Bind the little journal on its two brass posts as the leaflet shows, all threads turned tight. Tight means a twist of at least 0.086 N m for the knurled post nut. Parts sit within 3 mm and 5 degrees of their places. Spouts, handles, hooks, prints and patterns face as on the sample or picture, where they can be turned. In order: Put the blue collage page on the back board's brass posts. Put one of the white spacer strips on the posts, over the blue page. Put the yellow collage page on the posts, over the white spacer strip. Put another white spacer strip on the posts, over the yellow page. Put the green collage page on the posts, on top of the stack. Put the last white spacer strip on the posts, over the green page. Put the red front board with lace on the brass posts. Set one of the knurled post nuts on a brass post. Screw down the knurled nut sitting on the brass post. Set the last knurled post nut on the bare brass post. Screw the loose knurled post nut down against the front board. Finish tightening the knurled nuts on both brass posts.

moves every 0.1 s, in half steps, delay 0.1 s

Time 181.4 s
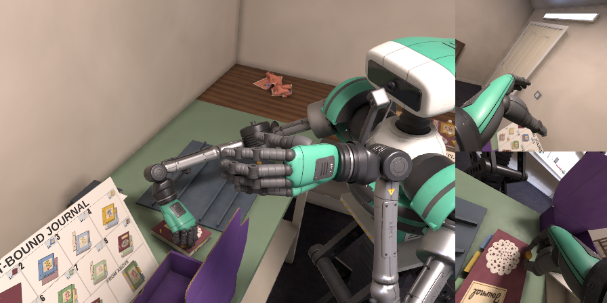C534 R482731477500600499574499433014t515527624i515567626m506544574r490541566l479539560e532674531 L511589391411511545546523586096t515512623i521394624m504394625r487393622l472396602e582669363

Rt500505500i500494500
R501500502t500505500i501494500
R501500502500502500500t500502499i500497499
R500502500500504500500t501506498i501493498m500500498r500500499l500500499
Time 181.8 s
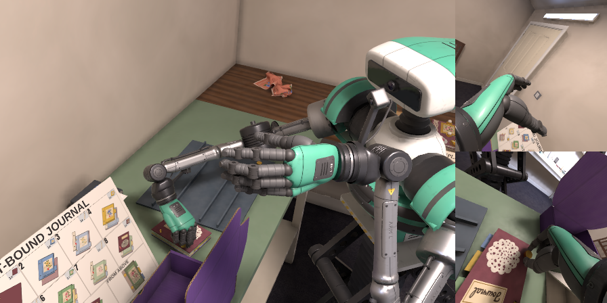C534 R482731478500600499574500433007t515531625i516562626m506544574r490541566l479539560e532674531 L511589391411511545546523586096t515512623i521394624m504394625r487393622l472396602e582669363

R500504500500508500500t501511496i502488495m500500497r500500497l501500497
R499504503500524500500t501513496i502487495
R497504504502544499500t501513496i502487496m500500497r500500497
R498504505502570499500m500500497r500500497l501500497
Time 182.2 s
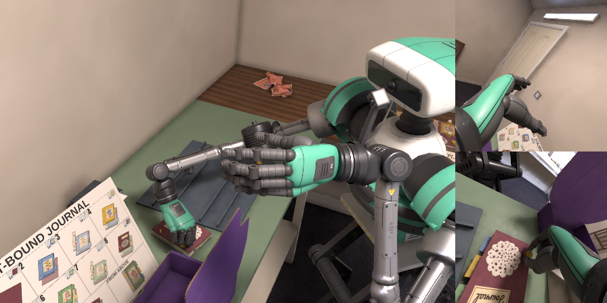C534 R482732478500600499565500424005t515533624i516561625m506544572r490541563l479539557e533675533 L511589391411511545546523586096t515512623i521394624m504394625r487393622l472396602e582669363

R498504505500590500500m500500497
R500504504500602500500t502511497m500500497r500500497e558520590
R502504504500604500500m500500497r500500497l500500498
R504504503500604500500
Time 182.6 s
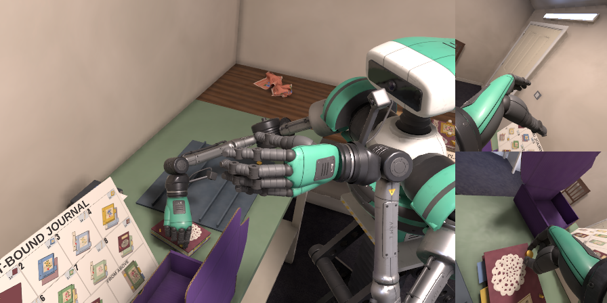C534 R482732478500600500507500400005t514534624i516562626m507544568r491540560l480539554e542680548 L511589391411511545546523586096t515512623i521394624m504394625r487393622l472396602e582669363

R503506501500604500500t503510497m500500497r499501497l500501498
R502506499502602499500
R501504497500598500500m500500497l500501499
R498504496500584500500
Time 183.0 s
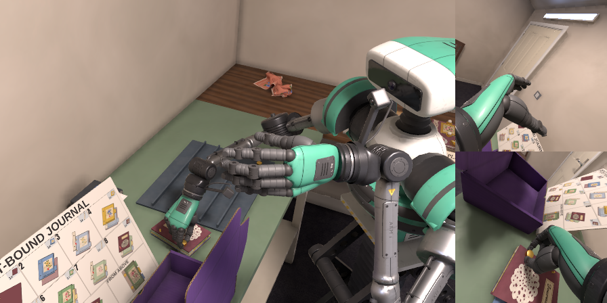C534 R482732477501600501439501420004t514534624i516562626m507544565r490541557l479540552e551681559 L511589391411511545546523586096t515512623i521394624m504394625r487393622l472396602e582669363

R498504496500562500500t503510497i502486495m500501498r500501499l500501499
R499504498500534500500
R500504500500514500500
R500504500
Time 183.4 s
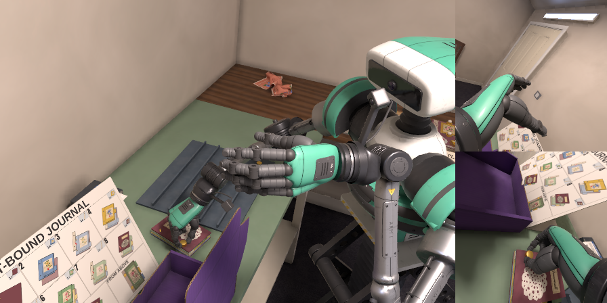C534 R482732477501600499415500448005t515532624i516561625m507545563r490542556l478541551e554686557 L511589391411511545546523586096t515512623i521394624m504394625r487393622l472396602e582669363

hold
Rt503509498i501491498r500501500
R500502500500498500500t501503499i500497499
R500500500t500499500i500501500r500499500
R500494500500494500500i500501500r500499500
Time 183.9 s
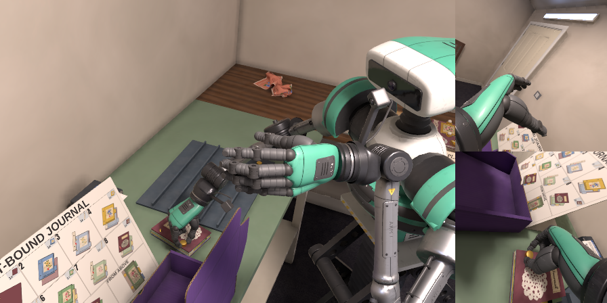C534 R482732477501600499414500448006t515532624i516561626m507545563r490542556l478541551e554686557 L511589391411511545546523586096t515512623i521394624m504394625r487393622l472396602e582669363

R500488500500488500500t500498500i500502500
R501488502500474500500t500498500i500502500
R502494504501456502500t500496500i500503500
R501500506501432502500i499503500m500499504r500500503l500500503
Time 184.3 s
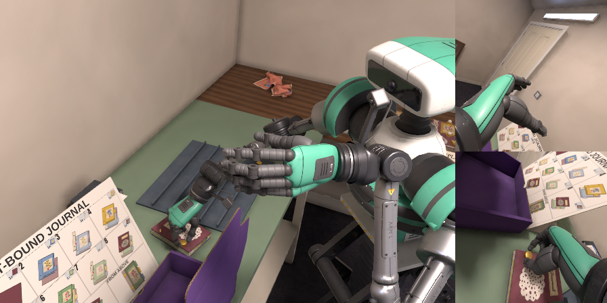C534 R482730477501600500420500440010t515530624i516564625m507545563r490541556l478541551e554684558 L511589391411511545546523586096t515512623i521394624m504394625r487393622l472396602e582669363

R499500507500412500500i499503500m500499506r500499504l500499503
R497498506500400500500m500500506l500498506
R496498502500398500500m500500503r500499506
R499498498497398499500m500500502l501499504
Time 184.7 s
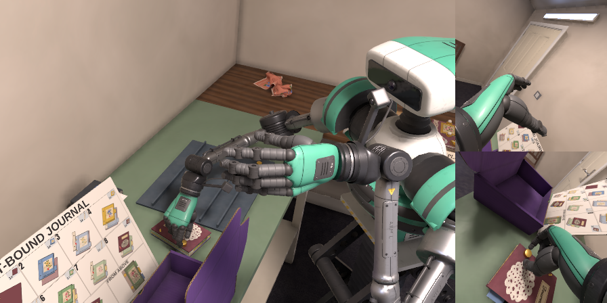C534 R482731478500600501466501406014t515527624i515568626m507544568r490541560l478540554e549679558 L511589391411511545546523586096t515512623i521394624m504394625r487393622l472396602e582669363

R499498498497398499500m500500502r500500504
R499498498498396501500l501500502
R500500496501400502500m500500502r500500501
R502502495500418500500m500500502l500500501
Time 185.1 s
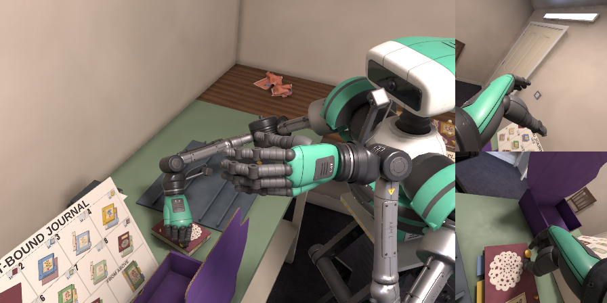C534 R481730478500600500537500407014t515527624i515568626m507544570r490540565l479539559e538677544 L511589391411511544546523586096t515512623i521394624m504394625r487393622l472396602e582669363

R503506496500440500500r500500501
R504506498501468502500m499500502
R503502501503488501500
Rm500500502
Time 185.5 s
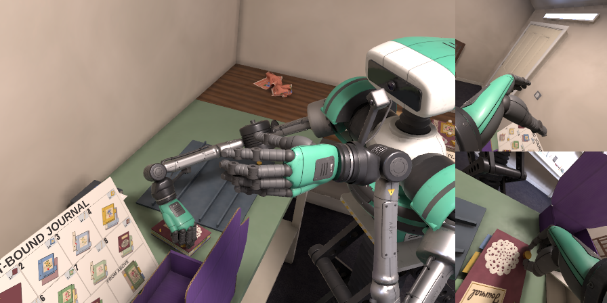C534 R482731477500600499574500432014t515527624i515568626m507544572r490540566l479539560e532673532 L511589391411511544546523586096t515512623i521394624m504394625r487393622l472396602e582669363

hold
Rt501502501i500497500m500500501
Rt501504501i500495500
R499500503t500504500i500495500
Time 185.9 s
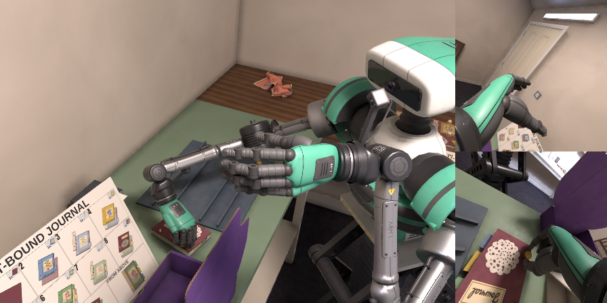C534 R482731478500600500574500433013t515527624i515567626m506544574r490540566l479539560e532673531 L511589391411511545546523586096t515512623i521394624m504394625r487393622l472396602e582669363

Rt500506500i500494500
Rt500501500i500494500
R500500500500502500500t500501500i500498500
Rt501506498i501494498r500500499l500500499
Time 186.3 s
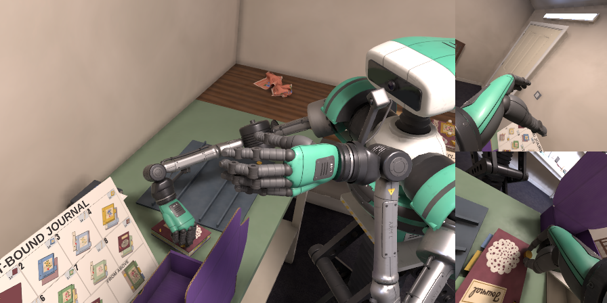C534 R481731478500600500574500433008t515530625i515562626m506544574r490540566l479539560e532673531 L511589391411511545546523586096t515512623i521394624m504394625r487393622l472396602e582669363

R500502500500504500500t501511496i502490496m500500497r500500497l500500498
R499502503500508500500t501514495i502487495l501500497
R499502503500524500500t501513496m500500497r500500497
R499504503500544500500i502487496m500500497r500500497l501501497
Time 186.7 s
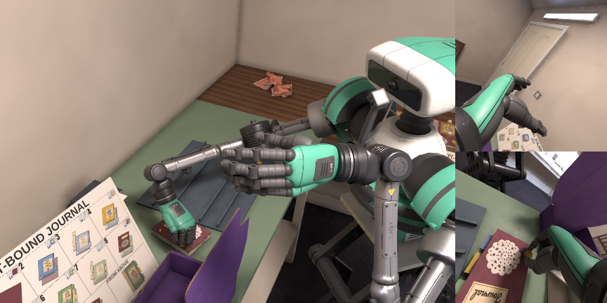C534 R481732478500600500571500429005t515532624i516561625m506544572r490540563l479539557e532673532 L511589391411511545546523586096t515512623i521394624m504394625r487393622l472396602e582669363

R500504504500570500500m500500497r500500497
R498504505500590500500m500500497r500500497l500500498
R500504504500600500500m500500497r500500497l500500498
R502504504500604500500
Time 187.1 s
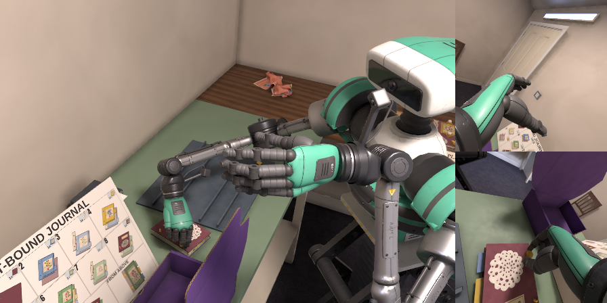C534 R481732478500600501526501403005t514533624i516562626m506544568r490540560l479539554e539678544 L511589391411511545546523586096t515512623i521394624m504394625r487393622l472396602e582669363

R504504503500604500500t503511497m500500497r500501497l500501498
R503506501498604501500
R502506499498602501500t504511497m500500497
R503504496500600500500r499501499l500501499
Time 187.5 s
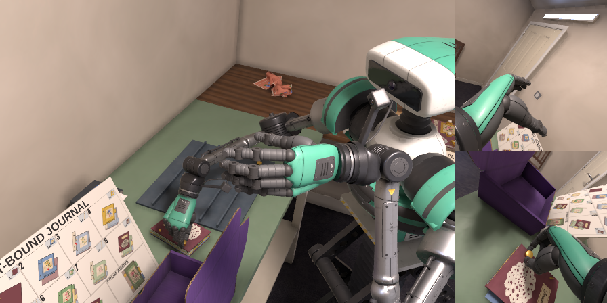C534 R482732478500600500454500411005t514533624i516562626m506544565r491541557l479540552e550681558 L511589391411511545546523586096t515512623i521394624m504394625r487393622l472396602e582669363

R500504496500584500500
R498504496498562501500
R498504496500534500500m500501499r500502499l500501499
hold
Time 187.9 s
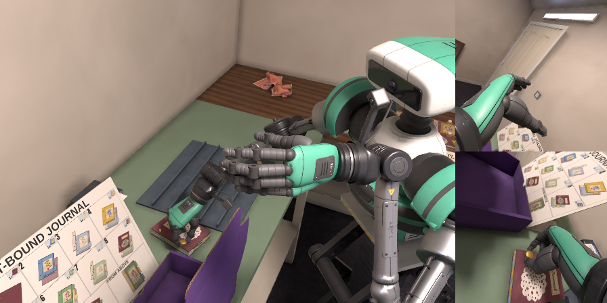C534 R481732477500600499415499447005t514532624i516561625m506544563r490542556l478541551e554685558 L511589391411511545546523586096t515512623i521394624m504394625r487393622l472396602e582669363

hold
hold
R502504499500498500500t502506498i501494498
R502502499t500501500i500501500
R502496499500494500500t500499500
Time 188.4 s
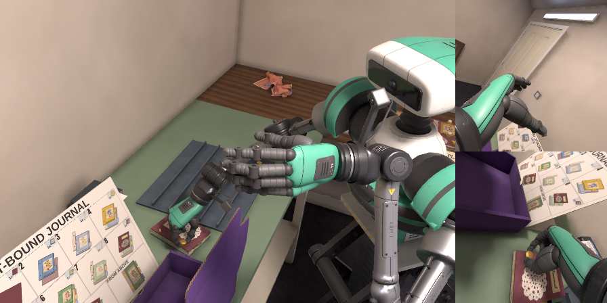C534 R481732477500600500414500448007t514531624i516561625m506545563r490543556l478542551e554686557 L511589391411511545546523586096t515512623i521394624m504394625r487393622l472396602e582669363

R502490499500488500500t500498500i500501500
R502490499500474500500i500502500
R502494504500456500500t500497500
R501498506502430499500t500497500i499505500m500499504r500500503l500500502
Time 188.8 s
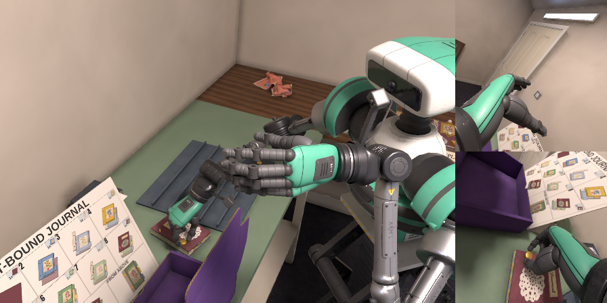C534 R482730477500600500422500437010t514529624i516563626m506545563r490543556l478542551e554684558 L511589391411511545546523586096t515512623i521394624m504394625r487393622l472396602e582669363

R499500507502410499500t501497500m500499506r500498506l501498505
R497500506500400500500m500500506r500498504l501497505
R497498504497398499500m500500503r500498505l500499504
R498498501497398499500m500500502r500500503l500500503
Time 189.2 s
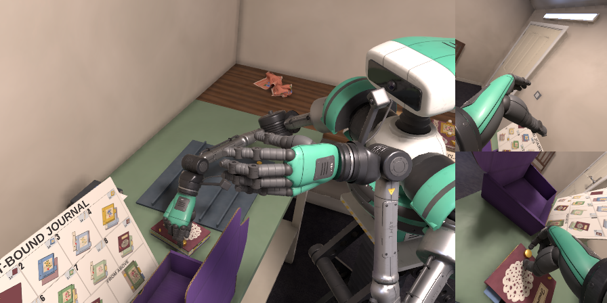C534 R482731479500600501474501403015t515526624i515568626m506544568r490541561l479540555e549679558 L511589391411511544546523586096t515512623i521394624m504394625r487393622l472396602e582669363

R499498498498398501500m500500502r500501503l500500503
R498498496500398500500m500500502r500500502
R500500496500400500500m500500502r500500502
R502502495500418500500m500500502l501500501
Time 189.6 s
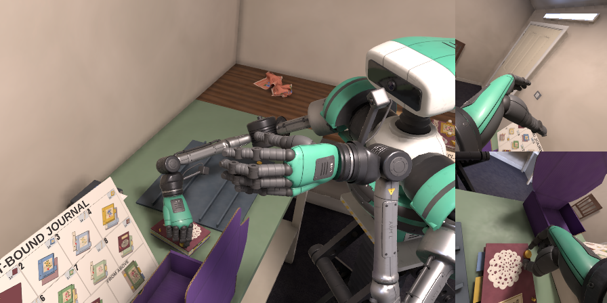C534 R481730478500600500545500411015t515526624i515568626m507544570r490541564l478540559e538677544 L511589391411511544546523586096t515512623i521394624m504394625r487393622l472396602e582669363

R503508496500440500500m500500502r500499501
R502506499503466501500m500500502r500499501
Rm500500502
hold
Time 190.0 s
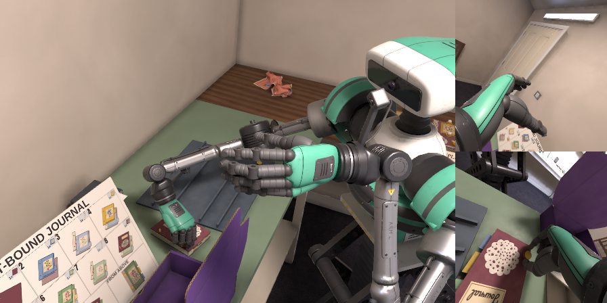C534 R481731478500600500575500433015t515526624i515568626m507544573r490540566l479540559e532673531 L511589391411511544546523586096t515512623i521394624m504394625r487393622l472396602e582669363

Rl500499500
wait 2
R501500502t500504501i500495500
R500498504
Rt500504500i500494500
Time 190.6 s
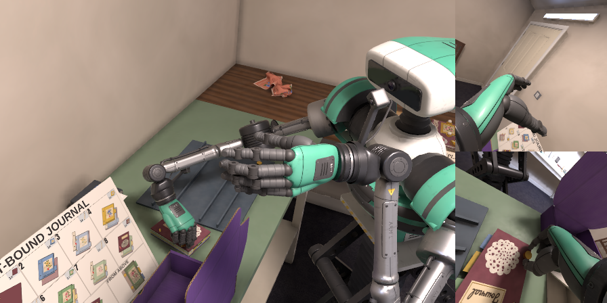C534 R481732478500600500574500433012t515528625i515566626m507544574r490540566l479539559e532673531 L511589391411511545546523586096t515512623i521394624m504394625r487393622l472396602e582669363

R499500503500502500500t500506500i500494500
R500500500t500506500i501494500
R500500500500502500500t500501499i500497499
R500502500500504500500t500506498i501492497m500500499r500500499
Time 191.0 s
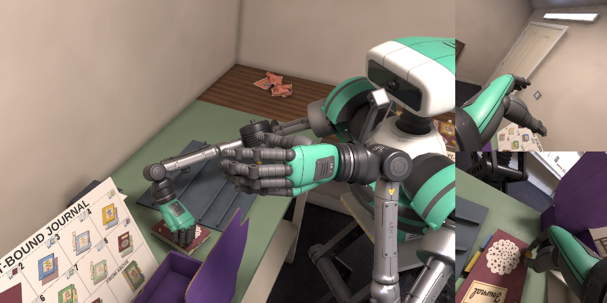C534 R481731478500600500574500433007t515531625i515562627m507544574r490540566l479539559e532673531 L511589391411511545546523586096t515512623i521394624m504394625r487393622l472396602e582669363

R498504501500508500500t501511496i502488496m500500497r500500497l500500498
R499504503500524500500t501514496i502486496l501500497
R497504504500544500500i502487496m500500497r500500497
R498504505500570500500t502512496m500500497r500500497l501501497
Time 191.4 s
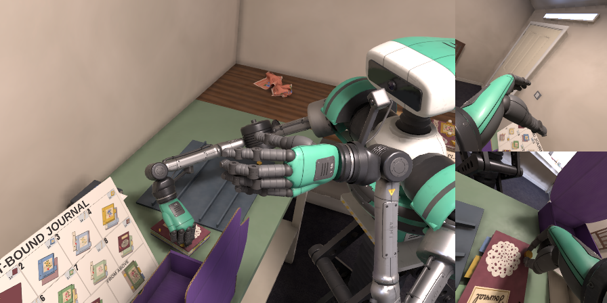C534 R481732478500600500565500424006t514532624i515561626m507544571r490540563l479539557e533674533 L511589391411511545546523586096t515512623i521394624m504394625r487393622l472396602e582669363

R498504505500590500500m500500497r500500497e548522588
R500506504500602500500m500500497r500500497l500500498
R502506504500604500500t503511497i502486495m500500497r500500497l500500498
R504506503498604501500
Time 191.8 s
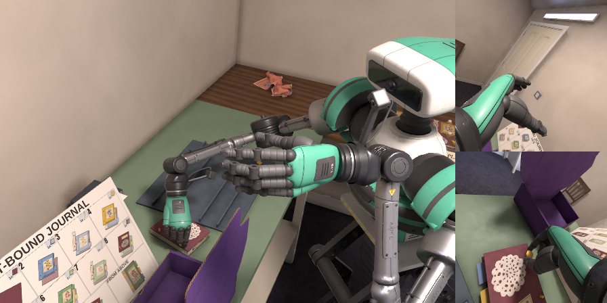C534 R481732478500600501507501400005t514533624i515561626m507544568r490540560l479539554e541678549 L511589391411511545546523586096t515512623i521394624m504394625r487393622l472396602e582669363

R503506501498602501500m500500497r500501498l500501498
R504504498500600500500
R503504496500598500500m500500497r499501498
R500504496498584501500
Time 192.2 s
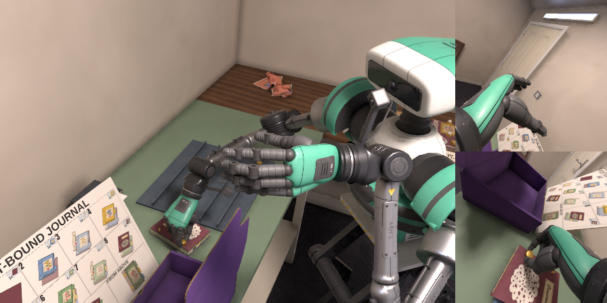C534 R482732478500600500440501420005t514533624i515561625m507544565r491541558l479540552e550679560 L511589391411511545546523586096t515512623i521394624m504394625r487393622l472396602e582669363

R498504496499562503500m500501498r499501499l500501499
R498504496501536502500
hold
Rt504512496i502488496r500502499l500501499
